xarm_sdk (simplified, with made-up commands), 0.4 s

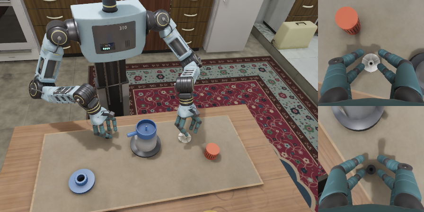R 422 -131 56, 28 29 -91, 72 -69 0, 26, tips 19 -21 131, 19 21 131, -19 21 131, -19 -21 131. L 555 203 85, 45 1 -89, 3 -100 0, 29, tips 19 22 131, 19 -23 131, -19 -23 131, -19 22 131. Base. Camera 1034 -204 883, -61 31 -73, 38 92 7
right.set_servo_cartesian([421.5, -131.1, 55.7, 179.8, -23.9, 46.1])
right.set_gripper_position(198)
right.move_thumb(18.6, -21.4, 131.3)
right.move_index(18.6, 20.8, 130.9)
right.move_middle(-18.6, 20.8, 130.9)
right.move_ring(-18.6, -20.8, 130.9)
left.set_servo_cartesian([554.9, 203.5, 85.4, 179.8, -26.9, 1.9])
left.set_gripper_position(217)
left.move_thumb(18.6, 22.3, 130.8)
left.move_index(18.6, -22.5, 131.0)
left.move_middle(-18.6, -22.5, 131.0)
left.move_ring(-18.6, 22.5, 131.0)
base.move(0.0, 0.0, 0.0)

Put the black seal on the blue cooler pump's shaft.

right.set_servo_cartesian([421.7, -132.0, 45.3, 179.7, -24.0, 46.1])
right.set_gripper_position(203)
right.move_thumb(18.6, -20.9, 130.9)
right.move_index(18.6, 21.3, 131.0)
right.move_middle(-18.6, 21.3, 131.0)
right.move_ring(-18.6, -21.3, 131.0)
left.set_servo_cartesian([554.8, 203.4, 85.9, 179.8, -27.0, 1.9])
left.set_gripper_position(221)
left.move_thumb(18.6, 22.5, 130.9)
left.move_index(18.6, -22.9, 131.1)
left.move_middle(-18.6, -22.9, 131.1)
left.move_ring(-18.6, 22.8, 131.1)
base.move(0.0, 0.2, 0.0)
